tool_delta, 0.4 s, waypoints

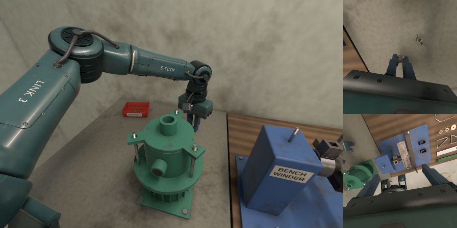R 329 36 206, 0 100 0, 93 0 -36, 110. L 81 358 436, 1 100 1, -78 0 63, 16. Base. Head 21 34. Camera 417, 0 57 82, 100 0 0

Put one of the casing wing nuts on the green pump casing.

R500500500 L524485407500500562484 B500500500
